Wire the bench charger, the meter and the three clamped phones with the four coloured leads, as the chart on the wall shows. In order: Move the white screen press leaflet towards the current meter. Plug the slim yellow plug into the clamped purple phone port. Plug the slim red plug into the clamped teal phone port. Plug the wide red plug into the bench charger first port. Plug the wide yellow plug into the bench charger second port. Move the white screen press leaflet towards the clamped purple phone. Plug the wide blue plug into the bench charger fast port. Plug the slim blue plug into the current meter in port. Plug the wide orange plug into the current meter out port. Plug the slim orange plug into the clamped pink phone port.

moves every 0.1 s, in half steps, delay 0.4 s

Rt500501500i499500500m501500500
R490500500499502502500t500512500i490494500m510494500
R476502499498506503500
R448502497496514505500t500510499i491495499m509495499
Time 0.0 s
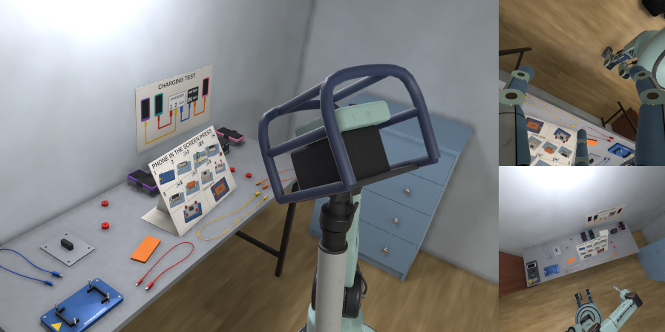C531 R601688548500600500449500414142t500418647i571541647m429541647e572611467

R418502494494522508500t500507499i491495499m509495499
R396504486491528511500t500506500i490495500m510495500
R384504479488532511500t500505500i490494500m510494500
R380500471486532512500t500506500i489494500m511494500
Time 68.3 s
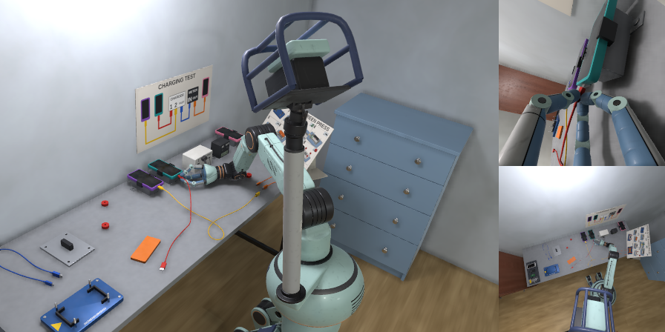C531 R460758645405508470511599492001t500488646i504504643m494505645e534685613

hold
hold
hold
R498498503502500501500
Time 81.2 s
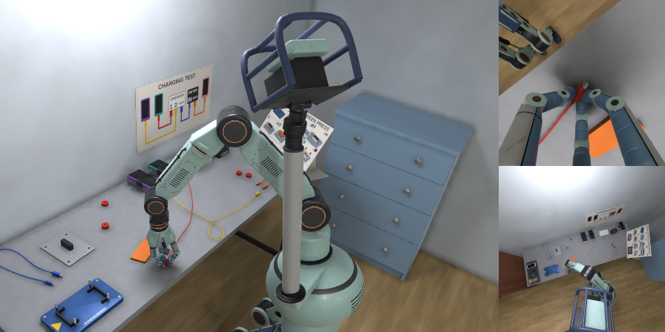C531 R458765523511599499402511514005t500482646i506503646m494503646e506636532

Rt500505498i495497497m506497497
Rt500501499i498499499m502499499
Rt500499500i501501500m499501500
Rt500497500i503502500m497502500
Rt500495500i504503500m496503500
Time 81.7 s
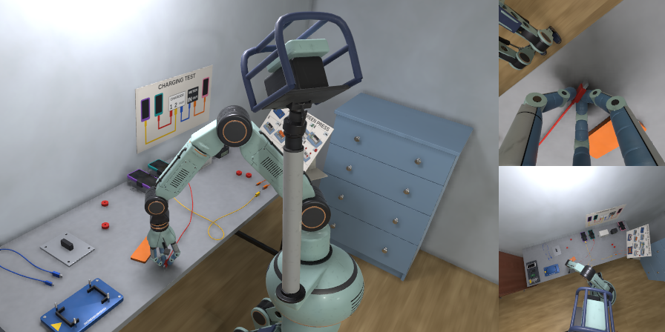C531 R458765523511599499402511514005t500482646i506503646m494503646e506636532

Rt500496500
Rt500499500
Rt500504500i502501500
R500500500496500502500t500505500m499500500
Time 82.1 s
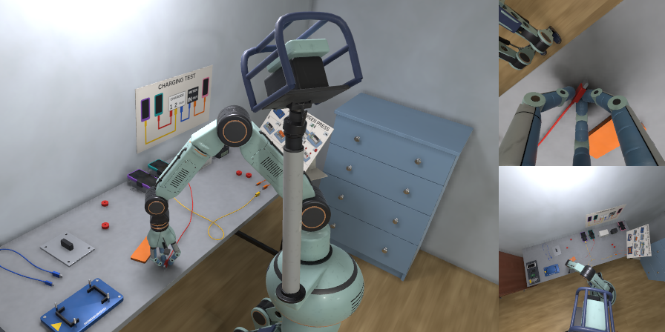C531 R458765523511599499402511514011t500479646i509505646m492505646e506636533

R500498500488500508500i501500500m499500500
R502498501483500515500m499500500
R505498504481502518500
R503498502478502518500
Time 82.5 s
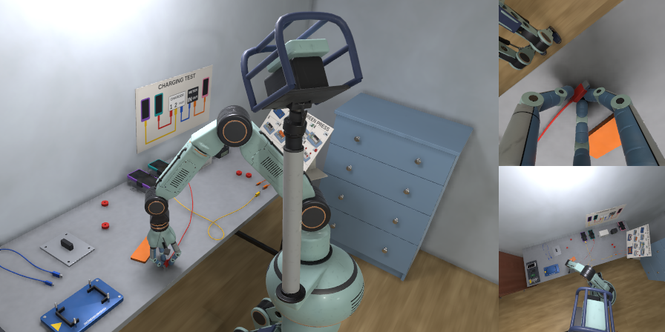C531 R458765523510599498401510514014t500480647i511506646m490506646e506636533

R503498502478500518500
R502498504481500518500
R500498503488500511500
hold
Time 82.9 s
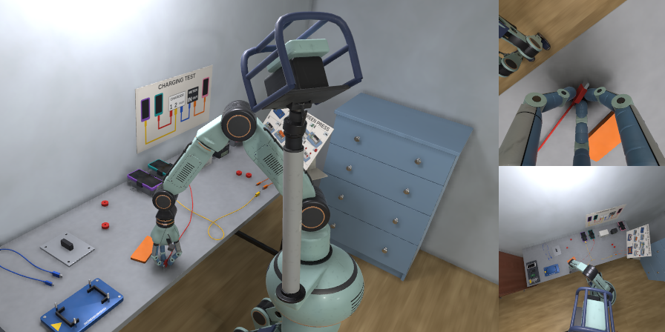C531 R458765523498599484401500514013t500481647i511506646m489506646e510632537

hold
Rt500505500i497499501m503499501
hold
R500502500t500505500i496498500m504498500
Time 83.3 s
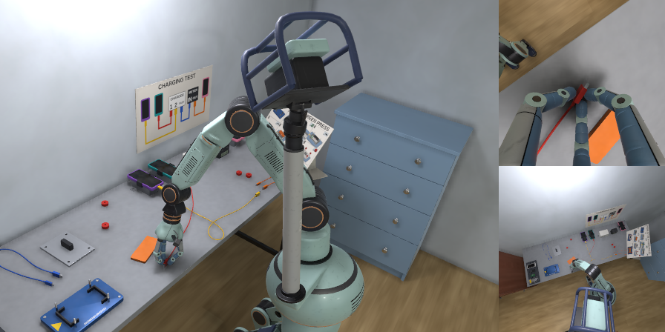C531 R458765524489596475401493514013t500481647i511506646m489506646e512631540

Rt500499500i495497500m500500499
Rt500499499i495496499m499500499
Ri495496499
Rt500507497i497497497m505497498
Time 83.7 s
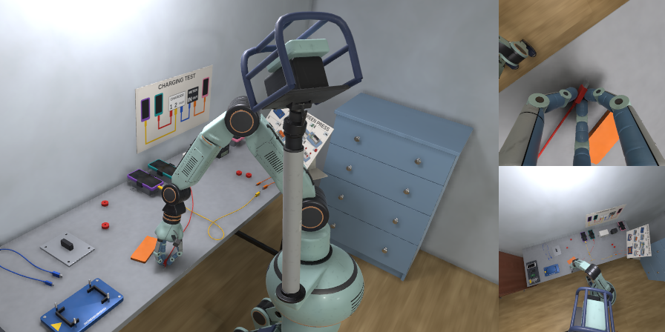C531 R458765523489596475401493514010t500484647i510506647m491506647e512631540

Rt500511497i494495495m510494496
Rt500510497
Ri493495495
Ri494495496m506494496
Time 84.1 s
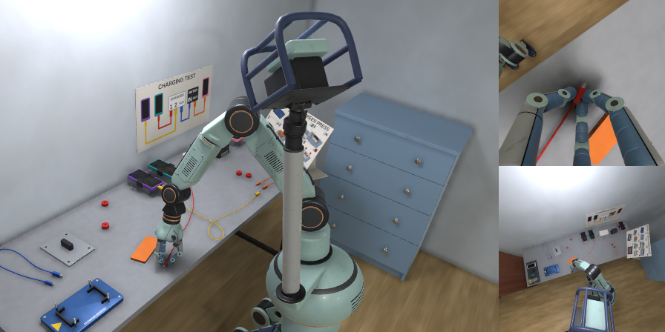C531 R458765523489596475401493514007t500483647i506504647m491506646e512631540

R500502500
hold
hold
hold
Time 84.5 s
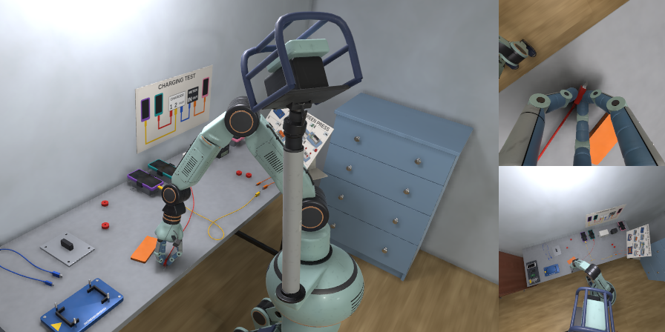C531 R458765523490596475401493514005t500485647i506505646m493505646e512631540

R500498500
R500496500
R500492500
R500488500
R500482500
R500480500
R500484500
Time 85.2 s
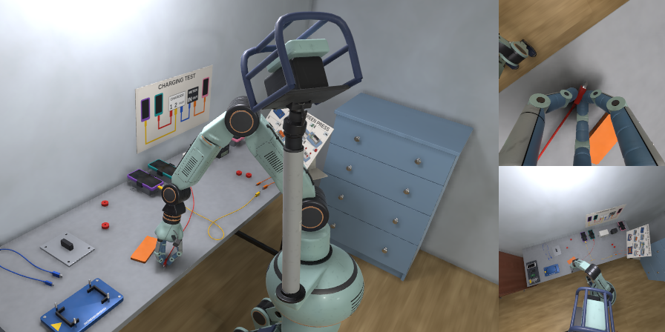C531 R458764523490596475401493514005t500485647i506505646m493505646e512631540

R500490500i495494496m507494495
R500494500
hold
hold
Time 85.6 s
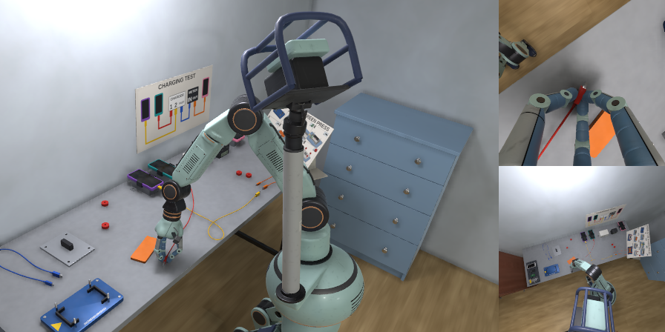C531 R458761523489596475401493514005t500485647i506505646m493505646e515629540

R500498500
R500486503t501513493i489491492m512490491
R504470508498502499500t501520489i481487486m519486485
R513450523497508495500t501521488i480486484m521485483
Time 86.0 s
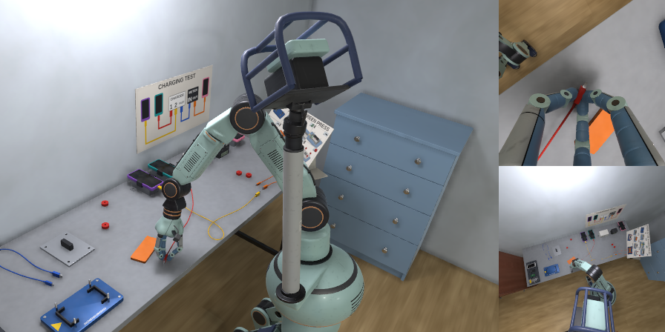C531 R458760523489596475401493514005t500485647i506504646m494505646e515628540

R519438538492520491500t501521488
R525456553482540481500t501520488
R527482565471558472500t501520489
R522494569465566470500
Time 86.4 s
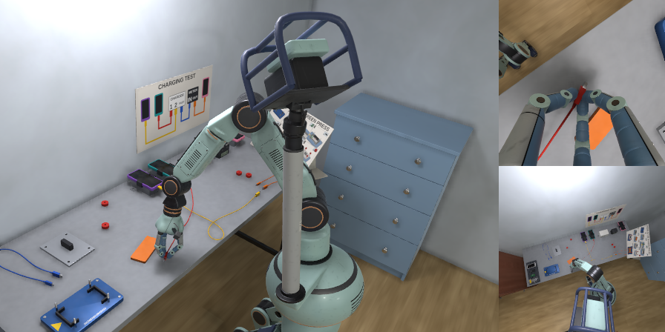C531 R459755525490596474401494516003t500485647i505504646m494505645e520625541

R516494566463568473500
R512490563460566476500
R508486560456566478500
R506486561454564481500
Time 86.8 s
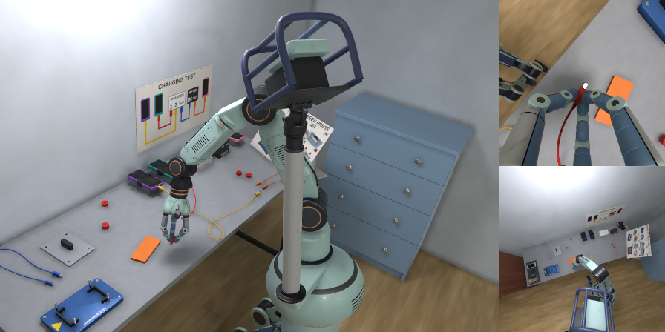C531 R464747537493592461413514548003t500486646i505504646m494505645e524624549

R504484559451564484500
R501482560448562485500t501520489i481486485
R500482561446560488500
R502482565445560492500t501520488
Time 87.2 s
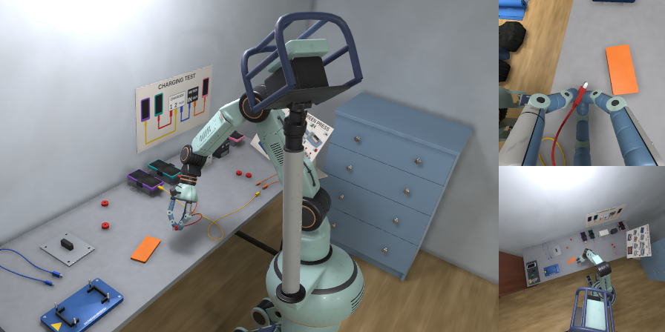C531 R467744550483578439451547574003t500486646i505504646m494505645e524628561

R504484569443560495500t501520488
R506484576442558500500t501520488
R511486583443556501500t501520488i482486485
R516486586448554505500t501520489i482486486
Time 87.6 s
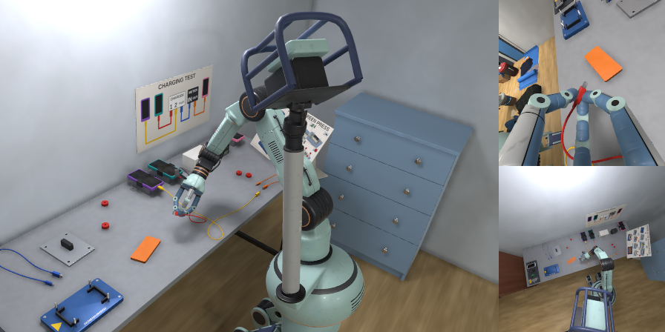C531 R466739563458553427490578562003t500486646i505504646m494505645e526634575

R518488583455548508500t501520489
R516492561469534506500t501520489
R510496539483520505500t501520489
R505500517492510504500t501520489
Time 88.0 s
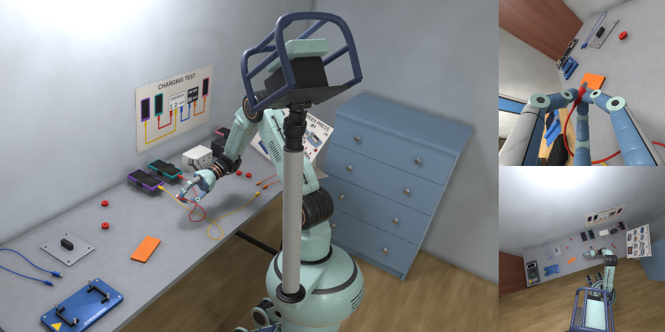C531 R467734581427523436510597523003t500486646i506504646m495505645e530642588

Rt502520489m519485484
Rt502520489
Rt502520489
Rt502521489
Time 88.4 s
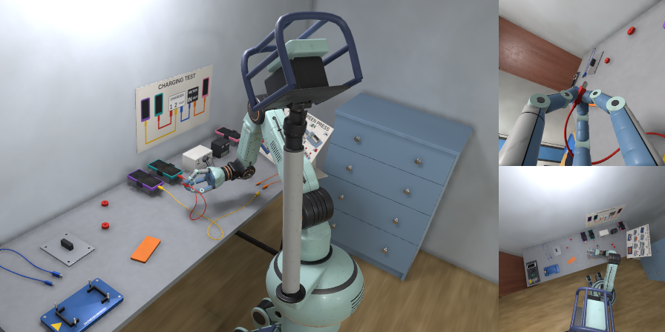C531 R470732593413508451508600502003t500486646i506504646m495505645e533646594

Rt502521489
Rt502521488 B500499500
Rt502521488 B500496500
Rt502521488 B500492500
Rt502521488 B500487500
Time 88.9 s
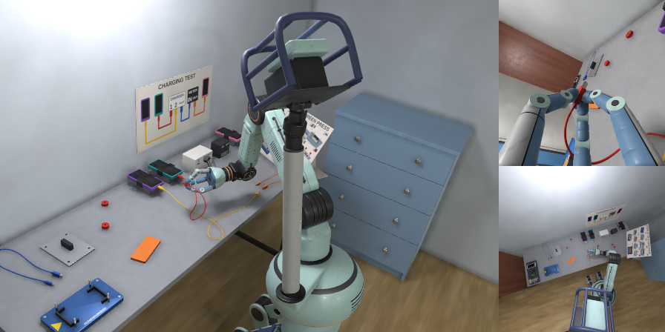C531 R470732593413507452508600501003t500486646i505504646m494505645e533646594

Rt502521488 B500483500
Rt502521488 B501479500
Rt502521488 B501475500
Rt502521488 B501472500
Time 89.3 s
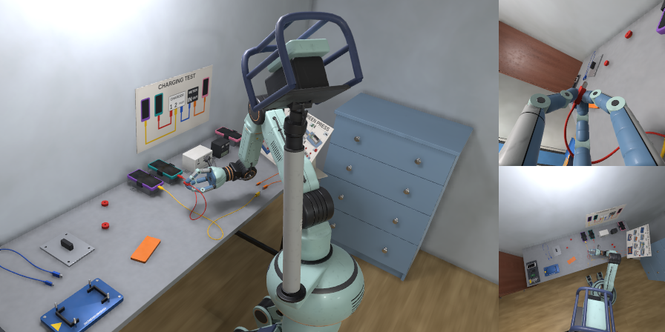C531 R471732595413507452508600501003t500486647i505504646m494505645e535646597

Rt502521488 B500470500
Rt502521488 B500468500
Rt502521488m518485484 B501465501
Rt502521488 B501463501
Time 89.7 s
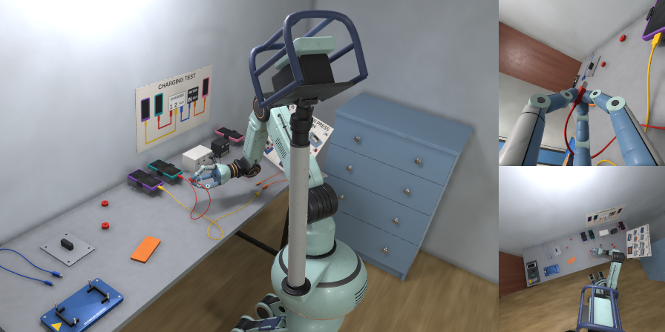C531 R476732602413507452508600501003t500486647i505504646m494505645e539646603

Rt502521487 B501463500
Rt502521487 B500463500
Rt502521488i483487487 B500463500
Rt502521488 B501464500
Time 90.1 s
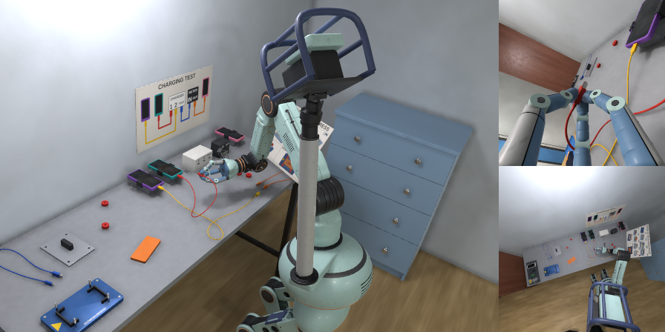C531 R484732614413507451508600501003t500486647i505504646m494505645e547646615

Rt502521488 B501465500
Rt502521488 B501466500
Rt502521488m518484485 B501468500
Rt502521488 B500471500
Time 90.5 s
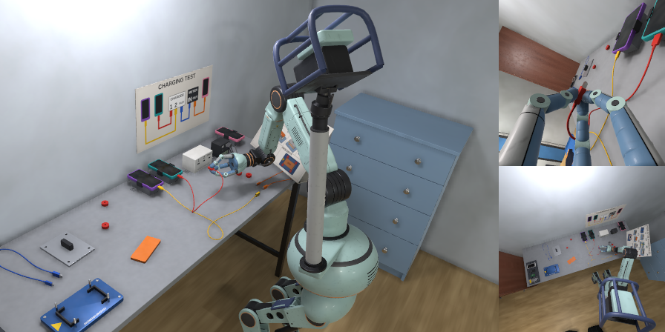C531 R494732629413507451508600501003t500486646i506504646m494505645e558646631

Rt502521488 B500474501
Rt502521488 B500478501
Rt502521488 B501482500
Rt502521488 B501485500
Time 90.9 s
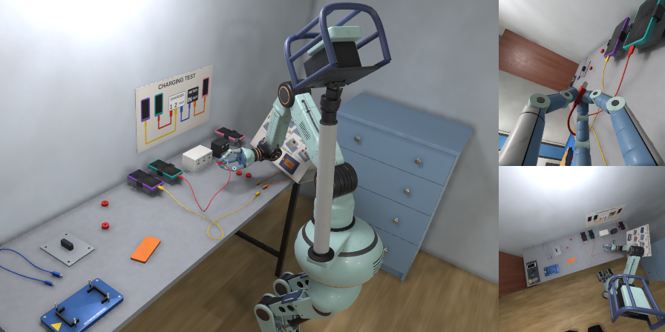C531 R502732642413507451508600501003t500486646i505504646m494505645e566646643

Rt502521488m517484485 B500489500
Rt502521488 B500494500
Rt502521488
Rt502521488
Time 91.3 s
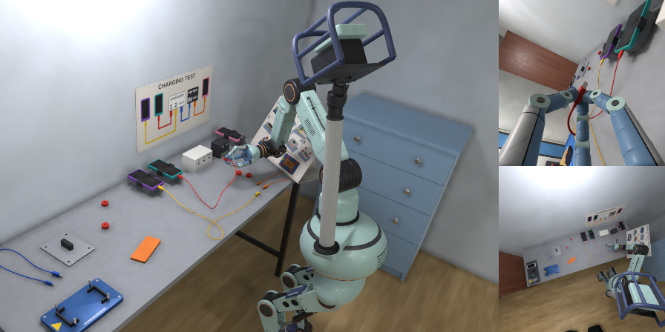C531 R507732648413507451508600501003t500486646i505504646m494505645e570646649

Rt502521488
Rt502521488
Rt502521488
Rt502521488
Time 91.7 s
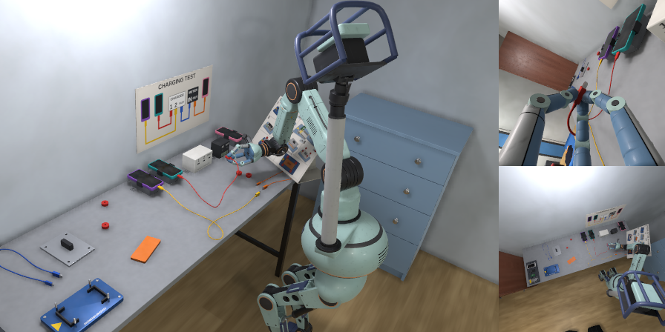C531 R508732651413507451508600501003t500486646i505504646m494505645e571646652

Rt502521488i483486487
Rt502521488
Rt502521488
Rt502521488
R498502503t502521488
R491508508500502500500t502521488
R481518518500504500500t502521488
R464534533500508500500t502521488
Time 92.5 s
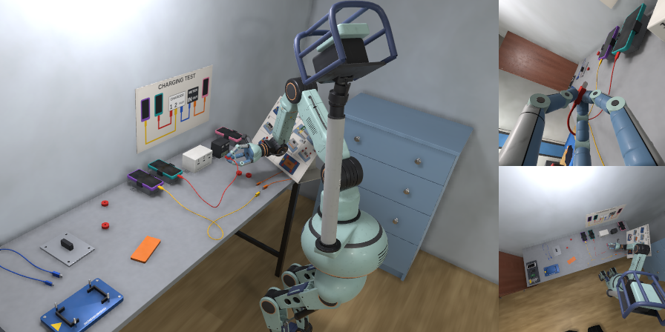C531 R508732651413507451508600501003t500486646i505504646m494505645e571646652

R451546543501510498500t502521488
R450552544501512498500t502521488
R452552541500510500500t502521488
R461550533500506500500t502521488
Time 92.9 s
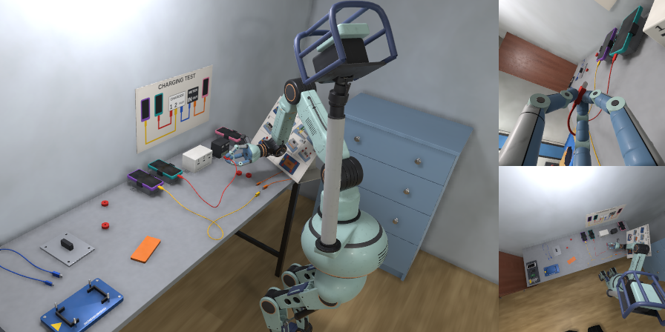C531 R505735654412507453508600501003t500486646i505504646m494505645e569651654

R469546524500504500500t502521488
R478536515t502521488
R485524509t502521488
Rt502521488
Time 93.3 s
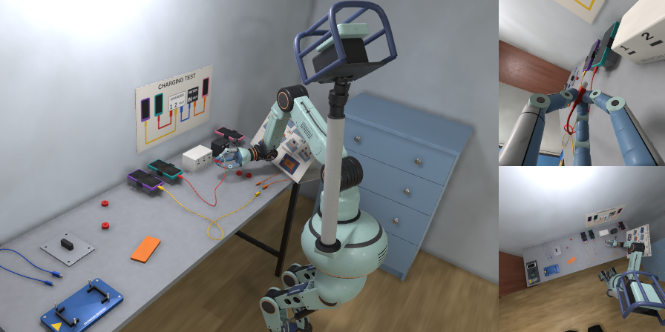C531 R494746663409508459508600500003t500486646i505504646m494505645e563663658

Rt502521488
R500500500t502521488i484486488
Rt502521488
R497502500t502526484i478483481m522482480
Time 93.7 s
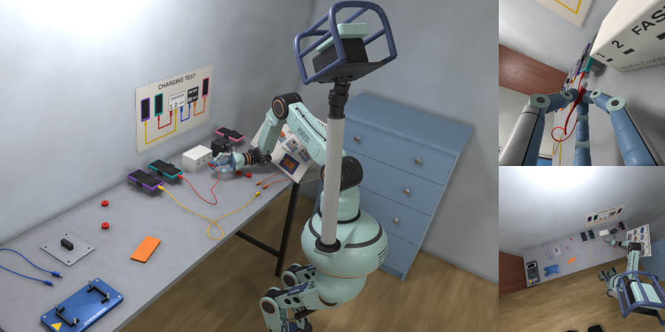C531 R490753666409507460508600500003t500486646i505504646m494505645e561669659

R489506507500498500500t502527482i476482479m523481478
R480514512500494500500t502527482m524481477
R468522518500490500500t503526483
R461526520500488500500t503526483i477482480
R468522515500490500500t503526483
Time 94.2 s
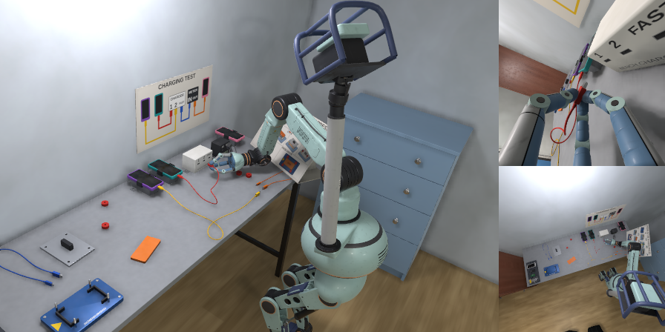C531 R490753666409508460508600500003t500486646i505504646m494505645e561669659

R480516509501494498500t503526484
R491506505t503526484m523481478
R497502500t503526484
Rt503526484
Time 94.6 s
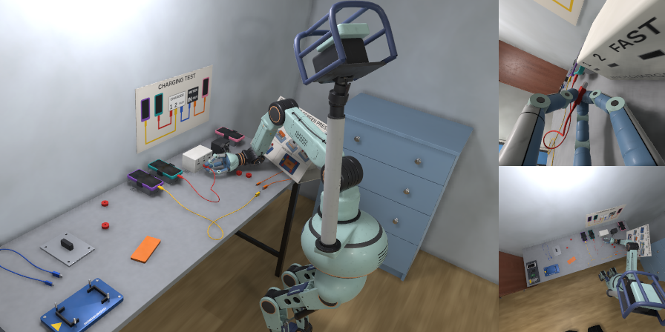C531 R483758670412507452508600501003t500486646i505504646m495505645e558680661

Rt503526483
R499500502t503526483
R498496509t503526483
R496494512t503526483
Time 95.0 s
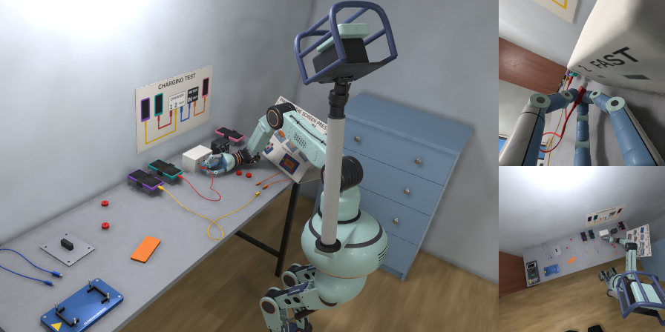C531 R481760671413509451509600502003t500486646i505504646m494505645e558681661

R495496509t503526483
R496498505499500502500t503526483
R496500502t503526483
R496500499t503526483
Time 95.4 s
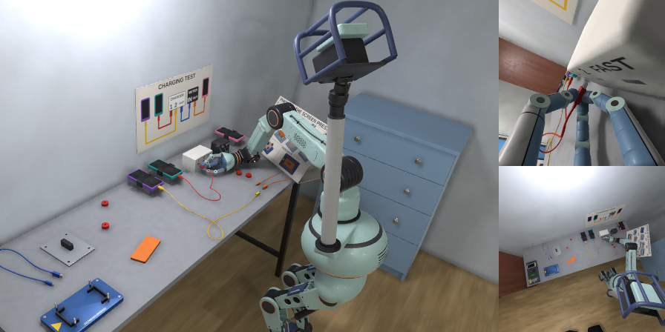C531 R480759673413509451509600502003t500486646i505504646m494505645e558681661

R495500496t503526483i478483481
Rt503526483
R496500502t503526483
R495500503t503526483
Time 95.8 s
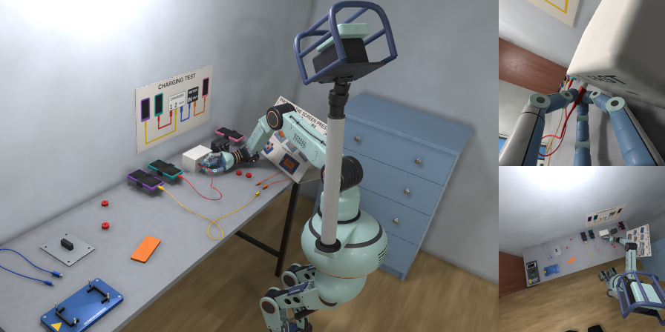C531 R480759673413508451508600501002t500486646i505504646m494505645e558682661

R493500505t503526483m523481478
R493500505t503526483
R492502504t503526484i479483482
R492502504500500500500t503526484
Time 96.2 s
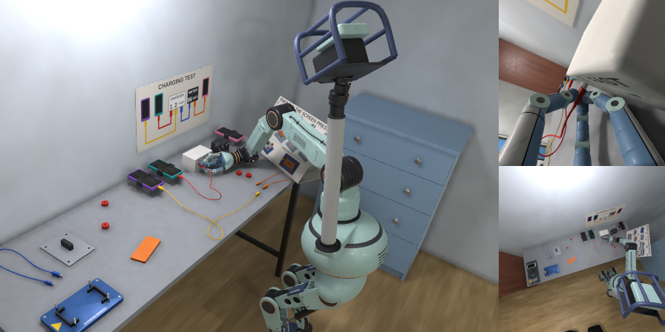C531 R479759673413508451508600501002t500487646i505505646m494505645e557682661

Rt503526484
Rt503526483
Rt503526484
Rt503526484
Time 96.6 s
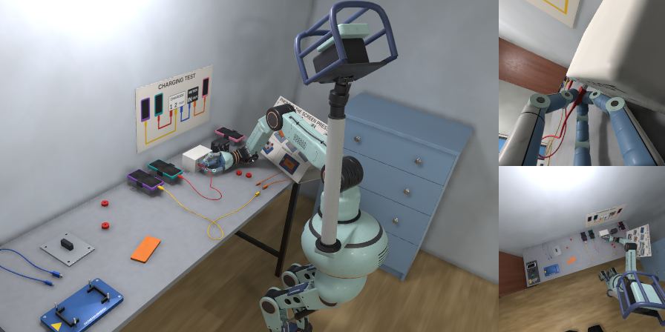C531 R479759673413507451508600501002t500487646i504505646m494505645e557683661

R495502503500502500500t503525484i481483483m523481479
R496500505500508500500t503525484
R498500506500514500500t503525485i482483484m522482479
R499500507500516500500t503524485
R500500510500516500500t503524485m522482480
